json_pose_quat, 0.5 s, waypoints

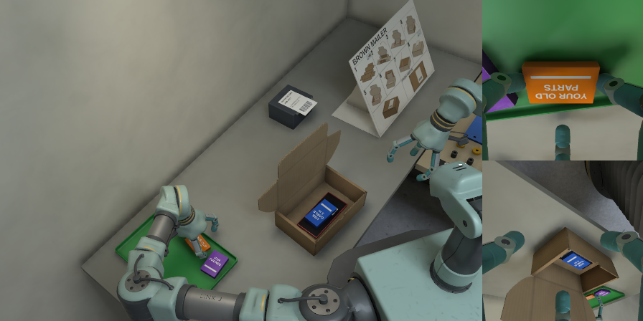R 433 -207 189, 5 34 -94, -66 72 22, 88, tips 0 -52 147, 45 26 147, -45 26 146. L 488 393 24, 6 -18 -98, 63 77 -10, 76, tips 0 46 147, 42 -25 147, -37 -21 147. Base. Camera -225 387 1208, 62 -12 -77, -28 -96 -8
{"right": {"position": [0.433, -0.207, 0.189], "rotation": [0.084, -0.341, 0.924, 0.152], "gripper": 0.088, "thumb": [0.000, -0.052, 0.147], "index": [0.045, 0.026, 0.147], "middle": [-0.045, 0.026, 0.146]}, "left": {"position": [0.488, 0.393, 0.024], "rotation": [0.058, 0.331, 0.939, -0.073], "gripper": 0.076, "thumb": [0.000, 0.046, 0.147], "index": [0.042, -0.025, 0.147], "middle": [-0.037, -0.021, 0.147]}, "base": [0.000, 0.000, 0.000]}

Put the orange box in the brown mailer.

{"right": {"position": [0.433, -0.206, 0.189], "gripper": 0.089, "index": [0.045, 0.026, 0.146], "middle": [-0.045, 0.027, 0.146]}, "left": {"position": [0.488, 0.392, 0.022], "rotation": [0.060, 0.332, 0.939, -0.073], "gripper": 0.045, "thumb": [0.000, 0.032, 0.144], "index": [0.026, -0.014, 0.143], "middle": [-0.024, -0.014, 0.143]}}
